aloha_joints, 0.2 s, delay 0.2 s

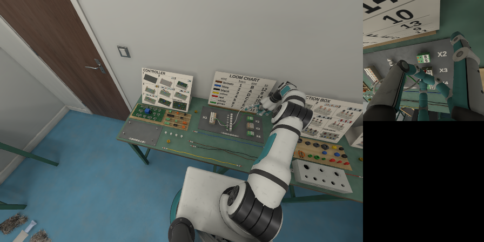R joints 20 74 43 12 69 131, 743 -204 963, -1 21 -98, -92 -40 -7, 0, tips 0 -8 133, 89 -29 146, 5 4 131, -7 9 134, -90 -29 145. Torso joints 827. Base. Camera 13 203 1761, 53 14 -83, 25 -97 0
[0.358, 1.288, 0.742, 0.204, 1.202, 2.286, 0.00, 0.000, -0.008, 0.133, 0.089, -0.029, 0.146, 0.005, 0.004, 0.131, -0.007, 0.009, 0.134, -0.090, -0.029, 0.145, 0.827, 0.000, 0.000, 0.000]

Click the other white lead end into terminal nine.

[0.402, 1.323, 0.747, 0.358, 1.145, 2.470, 0.00, 0.000, 0.002, 0.125, 0.090, -0.029, 0.145, -0.001, 0.000, 0.126, 0.000, 0.000, 0.127, -0.090, -0.029, 0.145, 0.827, 0.000, 0.000, 0.000]
